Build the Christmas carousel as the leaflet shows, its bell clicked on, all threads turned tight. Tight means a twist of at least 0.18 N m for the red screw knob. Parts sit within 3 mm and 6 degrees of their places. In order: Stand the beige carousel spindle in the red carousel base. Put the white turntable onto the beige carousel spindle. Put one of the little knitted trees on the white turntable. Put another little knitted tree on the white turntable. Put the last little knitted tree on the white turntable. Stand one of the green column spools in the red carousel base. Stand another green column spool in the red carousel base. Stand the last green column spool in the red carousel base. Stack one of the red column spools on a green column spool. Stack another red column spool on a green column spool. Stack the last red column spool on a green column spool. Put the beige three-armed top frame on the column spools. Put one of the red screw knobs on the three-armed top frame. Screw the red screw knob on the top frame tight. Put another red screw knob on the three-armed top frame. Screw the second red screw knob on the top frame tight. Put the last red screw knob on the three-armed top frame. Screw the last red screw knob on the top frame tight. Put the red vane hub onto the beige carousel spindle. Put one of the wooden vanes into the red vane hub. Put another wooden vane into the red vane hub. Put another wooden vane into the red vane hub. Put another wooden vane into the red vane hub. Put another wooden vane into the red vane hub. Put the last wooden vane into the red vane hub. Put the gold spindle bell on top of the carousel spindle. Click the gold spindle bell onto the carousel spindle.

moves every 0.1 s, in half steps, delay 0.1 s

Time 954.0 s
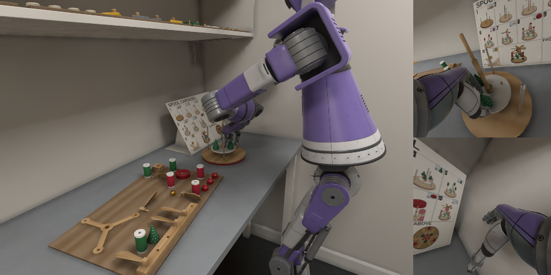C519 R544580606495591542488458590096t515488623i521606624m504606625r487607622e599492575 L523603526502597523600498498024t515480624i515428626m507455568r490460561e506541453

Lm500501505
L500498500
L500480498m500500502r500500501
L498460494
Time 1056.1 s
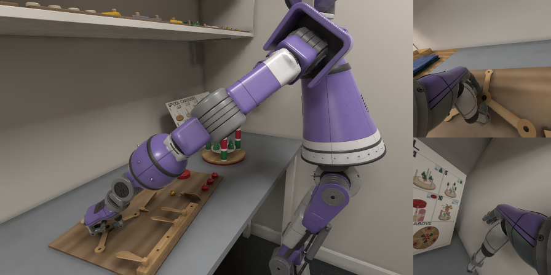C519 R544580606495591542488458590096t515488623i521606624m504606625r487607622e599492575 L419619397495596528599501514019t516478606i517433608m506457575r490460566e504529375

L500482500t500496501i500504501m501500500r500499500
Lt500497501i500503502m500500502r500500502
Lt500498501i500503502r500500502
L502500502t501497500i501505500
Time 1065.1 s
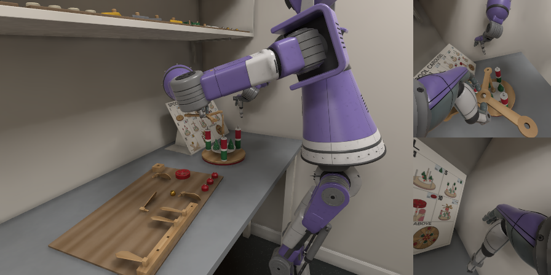C519 R544580606495591542488458590096t515488623i521606624m504606625r487607622e599492575 L498563509527596490469499405018t517476607i517431608m506456564r489458558e487521420

L559488582500532500500
L561498582500528500500t500497499r500500499
L555510577500524500500i501506498m500500499r500499499
L542524559500520500500t500495498i501507497m500499499
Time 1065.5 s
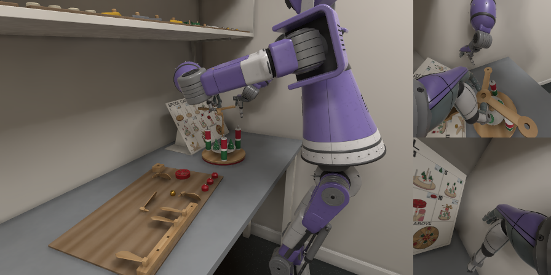C519 R544580606495591542488458590096t515488623i521606624m504606625r487607622e599492575 L511562527524596484448498414018t517476607i518432608m506456564r489458557e492522443

L524532535500512500500i501508497r500499499
L513524515502506500500t500493497
Lt500495498i501507498m500500499
Lt500497498i500505498
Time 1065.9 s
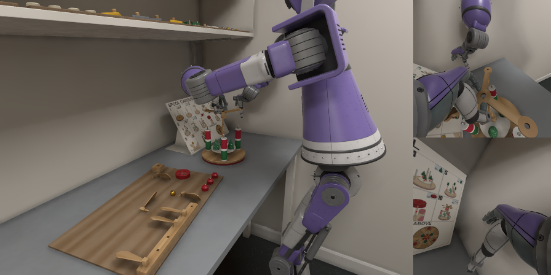C519 R544580606495591542488458590096t515488623i521606624m504606625r487607622e599492575 L514567532524596482443499418019t517476607i518432608m506455563r489457556e495524449

Lt500498499i500504499m500500501
L498502500r500501501
L496506502500500502500m500501502
L494512502498498502500
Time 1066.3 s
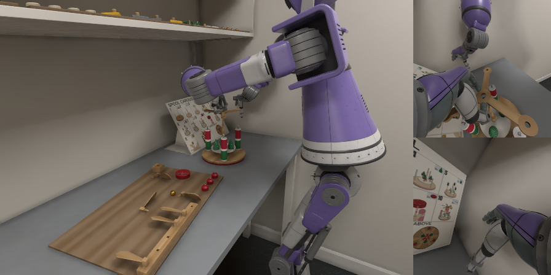C519 R544580606495591542488458590096t515488623i521606624m504606625r487607622e599492575 L514568532523596483443499418018t518476607i517432608m506455564r489457557e495524449

L496520502
L500526502e502504502
L500530500
L500532500
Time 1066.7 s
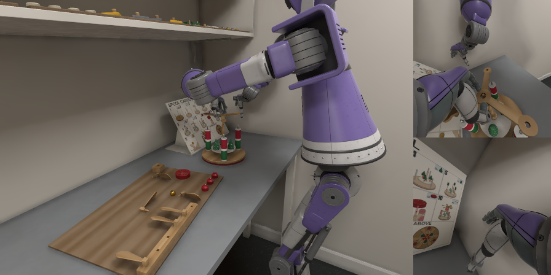C519 R544580606495591542488458590096t515488623i521606624m504606625r487607622e599492575 L514573532523596482444498417018t518476607i517432608m506456565r489458557e496525450

L502538502
L502540502
L502526500
hold
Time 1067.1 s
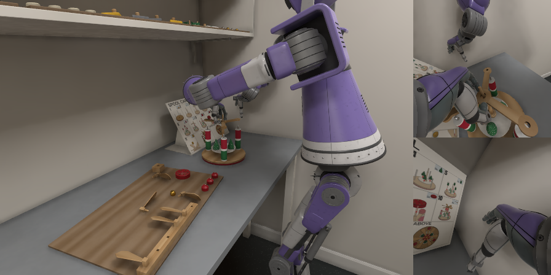C519 R544580606495591542488458590096t515488623i521606624m504606625r487607622e599492575 L514580532523596482444498417018t518476607i517431608m506456565r489458557e497529450

hold
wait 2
L500502502502504500500
L500506502502506498500
L502510502
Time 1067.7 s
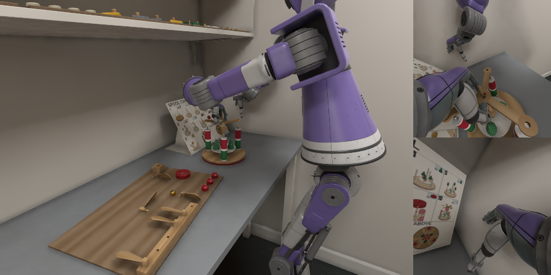C519 R544580606495591542488458590096t515488623i521606624m504606625r487607622e599492575 L514581533523596482443499418018t518476607i517432608m506456565r489458557e498529451

L500510500
L500510500
L500510500
L500512500
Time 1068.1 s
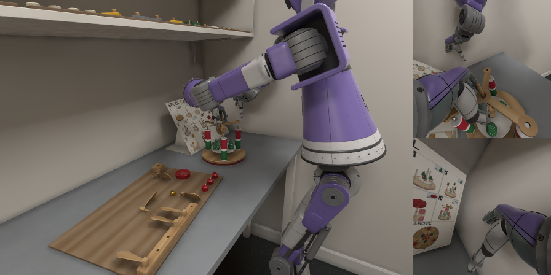C519 R544580606495591542488458590096t515488623i521606624m504606625r487607622e599492575 L514583533523596482442499419018t518476607i517432608m506456565r489458557e499530452

L500512500
L500510500
L500510500
L500510500
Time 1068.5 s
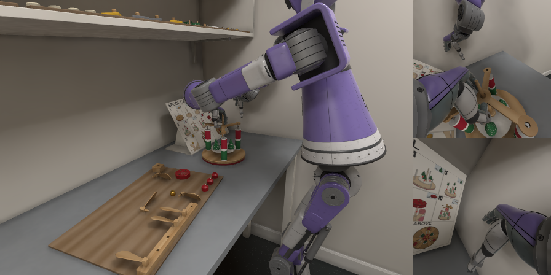C519 R544580606495591542488458590096t515488623i521606624m504606625r487607622e599492575 L514585533523596482442499419018t518476607i517432608m506456565r489458557e499531452

L500510500
L500510500
L500510500
L500510500
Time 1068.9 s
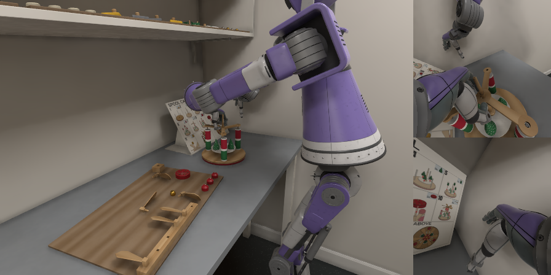C519 R544580606495591542488458590096t515488623i521606624m504606625r487607622e599492575 L514588533523596482442499419018t518476607i517432608m506456565r489458557e500532452

L500510500
L500512500t499498498r500500501
L500510500
L500510500
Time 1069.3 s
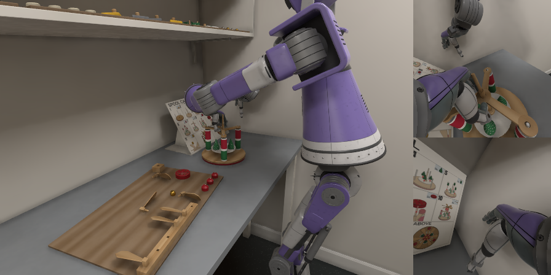C519 R544580606495591542488458590096t515488623i521606624m504606625r487607622e599492575 L514590533523596482442499419018t517476607i517431608m506456565r489458558e501534452

L500510500
hold
L500500500
Li501505498r500500499
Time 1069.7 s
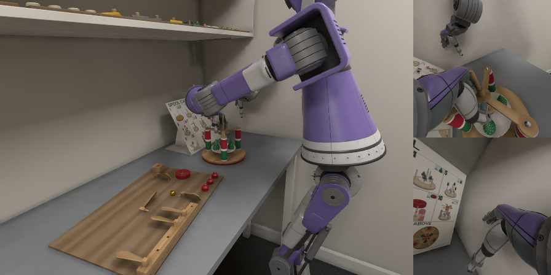C519 R544580606495591542488458590096t515488623i521606624m504606625r487607622e599492575 L514591533523596482442499419018t517476606i517431608m506456565r489458558e501534453

hold
Lm500499499
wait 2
Lt499498499i501504499
Lt500499500i500501500
Lt500501500i500499500
Lt500502500i500499500
Lt500503500i500498500
Lt500503500i500498500
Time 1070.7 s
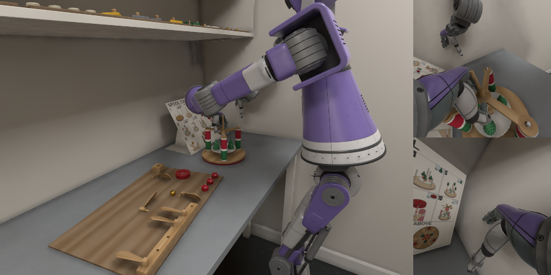C519 R544580606495591542488458590096t515488623i521606624m504606625r487607622e599492575 L514591533523596482442499419021t517478607i517430608m506455564r489458557e501534453

Lt499504500i499495500m500501502r500501501
Lm500501505r500501505
Lm500501507r500501505
Lm500501507r500501506
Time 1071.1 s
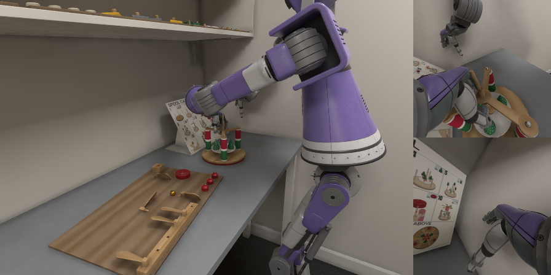C519 R544580606495591542488458590096t515488623i521606624m504606625r487607622e599492575 L514591533523596482442499419027t517482607i516425608m506456568r490459561e501534453

L500496500m500500505r500501504
L498480502m500500503r501501503
L494464502
L496474502m500500501r500500501
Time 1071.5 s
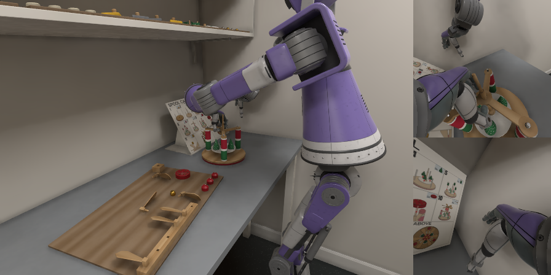C519 R544580606495591542488458590096t515488623i521606624m504606625r487607622e599492575 L514587533523596482442499419027t517482607i516425608m506456574r490460565e500532452

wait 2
L500500500
hold
Lt500501503i500496505m500500504
Lt502509513i501487514m499498521
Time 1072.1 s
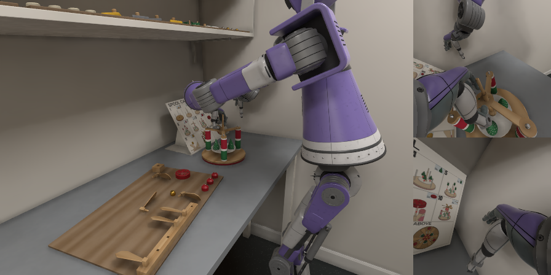C519 R544580606495591542488458590096t515488623i521606624m504606625r487607622e599492575 L514586533523596482442499419028t516483607i516424609m506457575r490460566e500532453

Lt500519517i503477516m499477542
Lt500526512i505477510m500445544
Lt500520504i505488503m501447528
Lt498510500i505496500m501464509
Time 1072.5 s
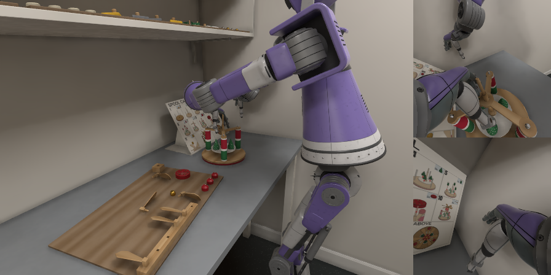C519 R544580606495591542488458590096t515488623i521606624m504606625r487607622e599492575 L513586533523596482442499419090t517508624i521396625m506411625r490460566e500532453

Lt498504499i503498500m501483500
hold
hold
L488478499502496500500t500498501i500504501m500502500
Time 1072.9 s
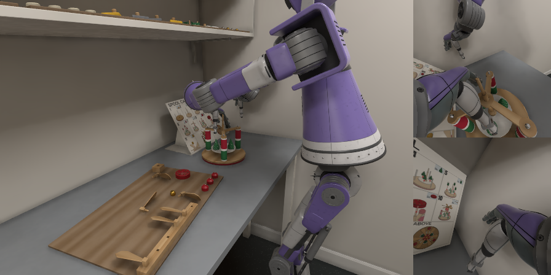C519 R544580606495591542488458590096t515488623i521606624m504606625r487607622e599492575 L513586533523596482442499419096t515512623i524395624m506394626r490460566e500532453

L472458496502490502500t500492501i500511501m500508500
L450458473502484506500t500488501i500515501m500511500
L434476446501476510500t500487501i500511500m500511500
L439500424503472510500i500511500m500511500e463496396
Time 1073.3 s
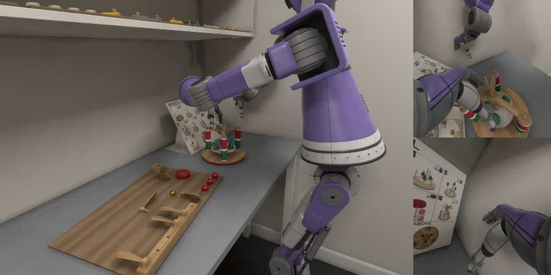C519 R544580606495591542488458590096t515488623i521606624m504606625r487607622e599492575 L503578527521597486453498412079t515501626i523410626m506405626r490460566e494529442

L452520411503468510500i500511500m500512500e472502378
L468534404503466512500t499497498i500511500m500512500
L482540405503466512500t499492499i500510500m500512500
L494544406503466512500t500490500i500505500m500505500
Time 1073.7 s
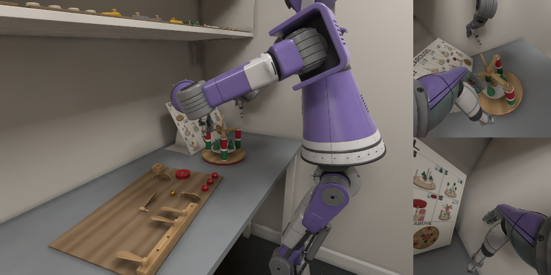C519 R544580606495591542488458590096t515488623i521606624m504606625r487607622e599492575 L495585507514599493477497403057t515493624i523423626m506420626r490460566e490530415

L502548406503464512500t500489500i500503500m500506500
L512550405503464512500t500499500i500502499m500502499
L518550409503468512500t500496500i500504500m500506499r500500499
L522556408503470512500i500501500m500502500r500500501
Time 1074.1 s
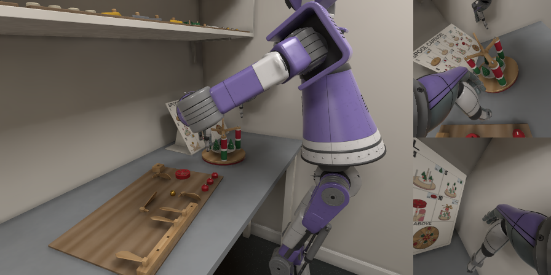C519 R544580606495591542488458590096t515488623i521606624m504606625r487607622e599492575 L497596487506600498503498400045t515486625i523427625m506425625r490460566e496531391

L525558418503474510500t500495500i500499500
L522556438502480506500i500500499m500501500r500500501
L516548461500488504500t500497500i500499500m500499500
L507528482500494502500
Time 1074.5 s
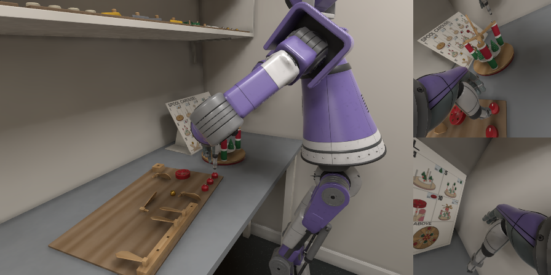C519 R544580606495591542488458590096t515488623i521606624m504606625r487607622e599492575 L502607473501600500519500402039t515481625i523427625m506427625r490460567e504534379

L502510494t500499500m500499500
hold
hold
L502516500498500502500
L502534500
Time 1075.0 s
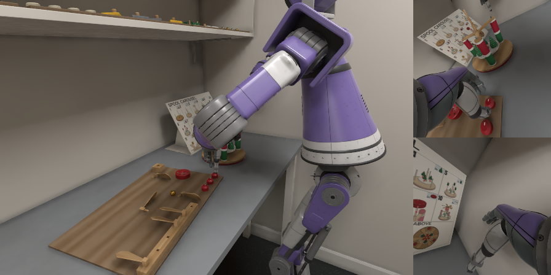C519 R544580606495591542488458590096t515488623i521606624m504606625r487607622e599492575 L502609472500600500520500402039t515480625i523426625m506426625r490460567e505535378

L500540500
L500536500
L500522500
hold
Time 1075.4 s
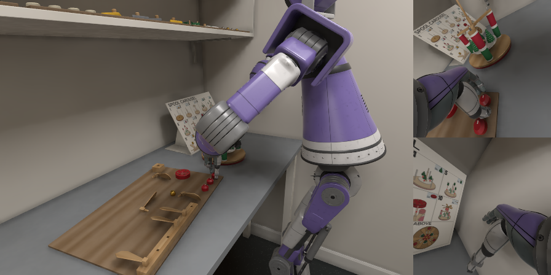C519 R544580606495591542488458590096t515488623i521606624m504606625r487607622e599492575 L502617472500600500520500402039t515480625i523426625m506426625r490460567e506539380

hold
hold
Lt500495500i500505500m500505500
hold
Lt500495500i500505500m500505500
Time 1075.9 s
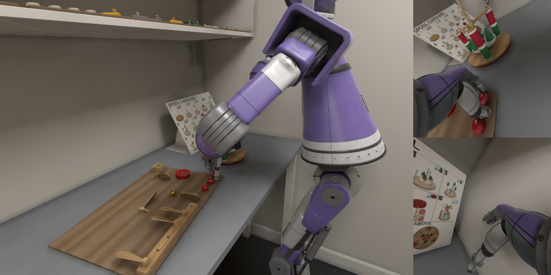C519 R544580606495591542488458590096t515488623i521606624m504606625r487607622e599492575 L502617472500600500520500402032t515477625i523430625m506430625r490460567e506539380

Lt500495500i500505500m500505500
Lt500495500i500505500m500505500
Lt500495500i500505500m500505500
Lt500500499i500503500m500502500
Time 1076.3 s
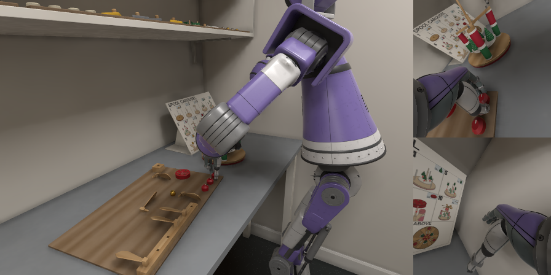C519 R544580606495591542488458590096t515488623i521606624m504606625r487607622e599492575 L502617472500600500520500402023t515473625i524435626m506435626r490460567e506539380

Lt500495498i500502499m500502499r500500499
Lt501489497i499504498m500504498r500500497
Lt501485496i499505498m500505497
L500494500t501487497m500505498r500500497
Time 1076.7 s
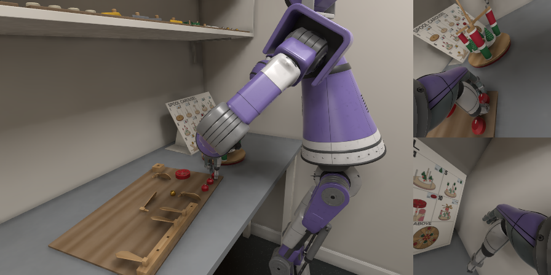C519 R544580606495591542488458590096t515488623i521606624m504606625r487607622e599492575 L502617472500600500520500402022t515471624i523435625m506435625r490460564e506539380

L502482500r500500497
L500472500
L500470500i499506499r500500497
L504464502
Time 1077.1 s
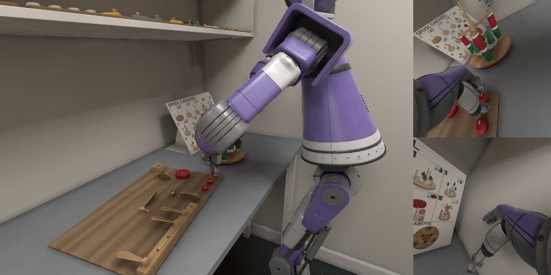C519 R544580606495591542488458590096t515488623i521606624m504606625r487607622e599492575 L502612472500600500520500402021t515471624i524435625m506435625r490460561e506536379

L508454505500498500500r500499497e490480497
L523440515500496500500
L542432527498494500500
L555430543498492500500r500499498
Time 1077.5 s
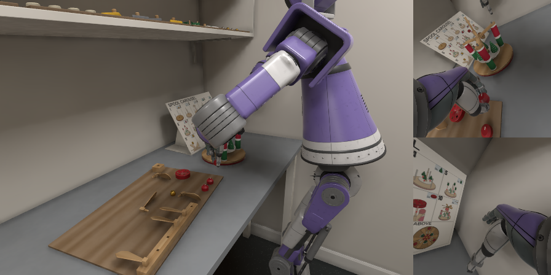C519 R544580606495591542488458590096t515488623i521606624m504606625r487607622e599492575 L508600475499600499522500403021t515471624i523435626m506435625r490459558e504534379

L562434556500490500500
L564442568500490498500
L561450574500490500500r500499499
L559454582500488500500e494548619
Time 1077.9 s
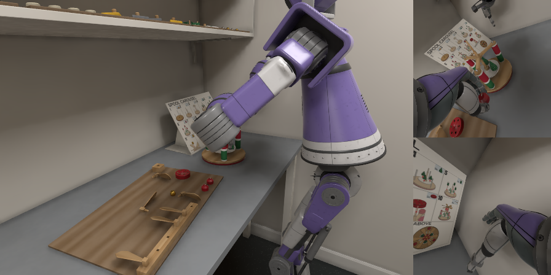C519 R544580606495591542488458590096t515488623i521606624m504606625r487607622e599492575 L521587490500600500530500405021t515471624i523435626m506435625r490458556e502544395

L554460587500488500500
L546466593500488500500
L538472596500488500500
L532478598500488500500
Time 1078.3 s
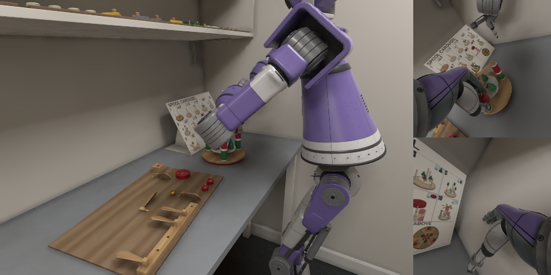C519 R544580606495591542488458590096t515488623i521606624m504606625r487607622e599492575 L531579510500600499539499408021t515471624i523435626m506435625r490457556e504551424

L527482605500490500500e528498618
L519488605500490502500e529488606
L511496604502492502500e532486592
L504510592502494500500e531490572
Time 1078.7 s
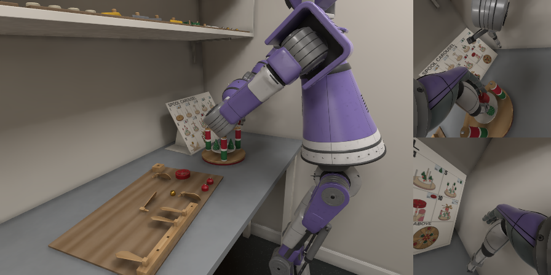C519 R544580606495591542488458590096t515488623i521606624m504606625r487607622e599492575 L535576533500600499546499411021t515471624i523435626m506435625r490457556e511550448

L498524566502496500500e525496544
L496522538
L497512516
hold
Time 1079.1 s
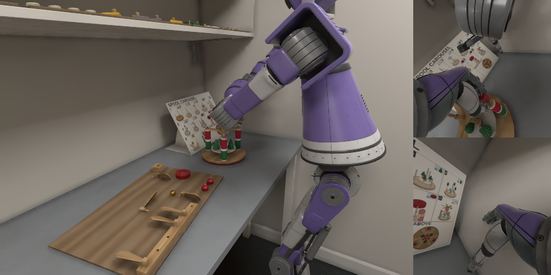C519 R544580606495591542488458590096t515488623i521606624m504606625r487607622e599492575 L535580543500600499547499412021t515471624i523435626m506435625r490457556e514549455

hold
hold
hold
L500504496504498500500
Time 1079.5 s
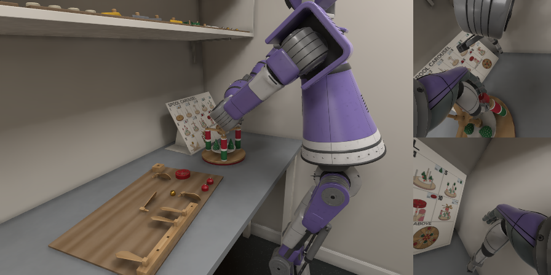C519 R544580606495591542488458590096t515488623i521606624m504606625r487607622e599492575 L535580543500600500547500412021t515471624i523435626m506435625r490457556e514549455

L500508494508498499500
L500508496
L500508498
L500508500
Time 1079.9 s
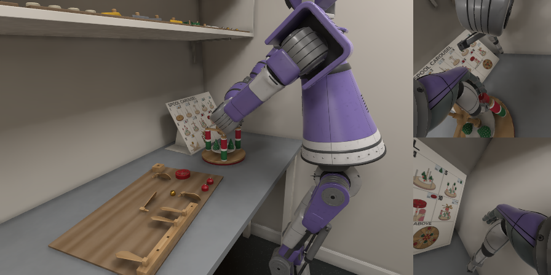C519 R544580606495591542488458590096t515488623i521606624m504606625r487607622e599492575 L535582542500600503548503412021t515471624i523435626m506435625r490457556e514551452

L500508500
hold
L500504500
hold
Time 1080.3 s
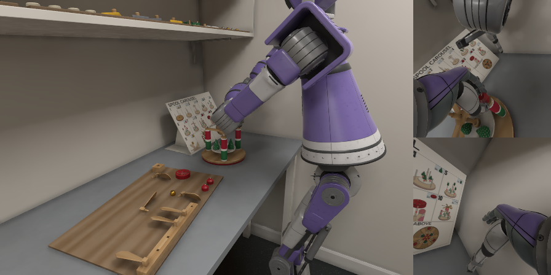C519 R544580606495591542488458590096t515488623i521606624m504606625r487607622e599492575 L535583542500600503548503412021t515471624i523435626m506435625r490457556e514551452

hold
L500500500
L498498502
L498502502
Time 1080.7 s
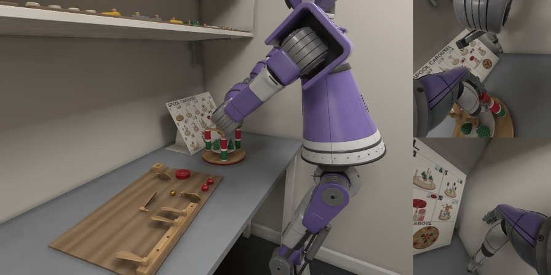C519 R544580606495591542488458590096t515488623i521606624m504606625r487607622e599492575 L535582542500600503548503412021t515471624i523435626m506435625r490457556e515551452

L500504502
hold
hold
L500500500
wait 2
L500502500t501489498i499507498
L500504500500506500500
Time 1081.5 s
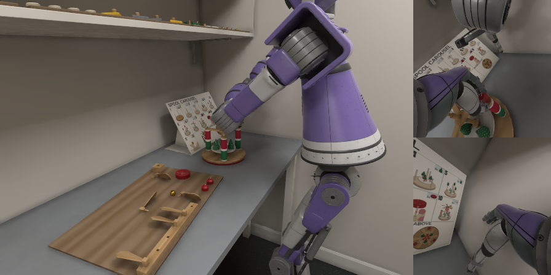C519 R544580606495591542488458590096t515488623i521606624m504606625r487607622e599492575 L535583542500600503548503412021t515471624i523435626m506435625r490457556e515551452

L500504500500540502500
L500502500500576504500
L500504500500590502500
L502504500498592502500
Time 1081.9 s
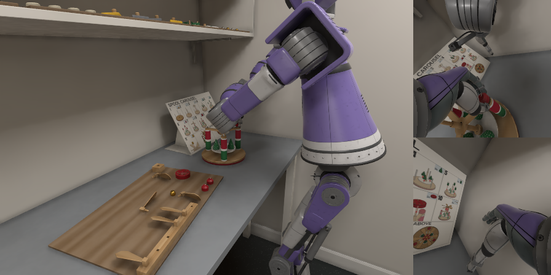C519 R544580606495591542488458590096t515488623i521606624m504606625r487607622e599492575 L535583542499600503512503401021t515471625i523435625m506435625r490457556e507546448

L502504500498594502500
L500502500500594502500
L500502500500594502500
L500504500498592502500
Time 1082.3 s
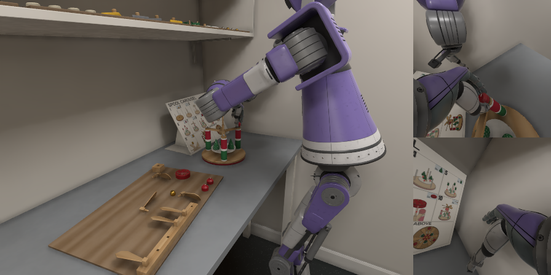C519 R544580606495591542488458590096t515488623i521606624m504606625r487607622e599492575 L535583542499600503444502417021t515471625i523435625m506435625r490457556e502536452

L500504500498592502500
L502502500500588500500
L502502500500556500500e523476547
hold
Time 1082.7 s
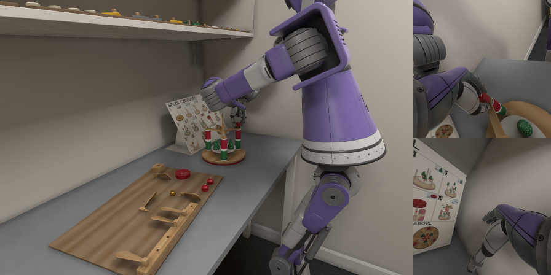C519 R544580606495591542488458590096t515488623i521606624m504606625r487607622e599492575 L535583543500600504406502467021t516472625i523436625m506436625r490457556e508531464

L502502498
hold
Lt500491498i500504499m500503499
Lt500497500i500501500m500501500
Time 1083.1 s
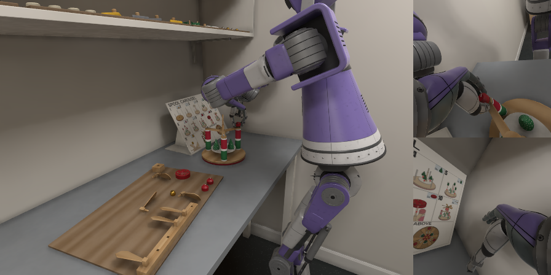C519 R544580606495591542488458590096t515488623i521606624m504606625r487607622e599492575 L535583543500600504404501471022t515472625i524436625m506436625r490457556e508531464

Lt500501500i500499500m500499500
Lt500501500i500498500m500499500
Lt501501500i500498500m500498500
Lt501502500i500497500m500497500
Lt501503500m500497500
hold
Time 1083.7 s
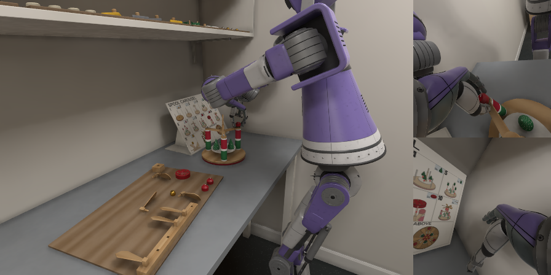C519 R544580606495591542488458590096t515488623i521606624m504606625r487607622e599492575 L535584542500600503404501471030t516476625i524432625m506432625r490457556e508531464

Lt500501499i500499500r500501504
Lt499500499r500502506
L500500500500494500500i500499500r500503507
L500500500500460500500r500501505
L498502500500424498500m500499500r500500504
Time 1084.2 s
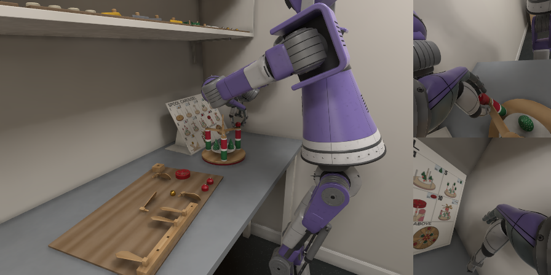C519 R544580606495591542488458590096t515488623i521606624m504606625r487607622e599492575 L535584543499600503406501465031t515476624i524431625m506431625r490460562e506532461

L498500498500408496500t500499500
L500500498502406496500r500500502
L502500500502408496500e491526456
L504500500502408496500
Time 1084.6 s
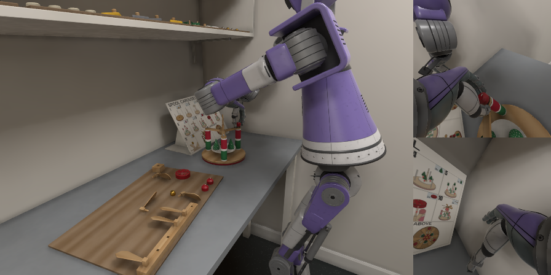C519 R544580606495591542488458590096t515488623i521606624m504606625r487607622e599492575 L534584542499600503449502414031t515476624i524431625m506430625r490460566e501536449

L502498500502408496500
L500500500500406498500
L500500502500404498500
L500500502500404498500
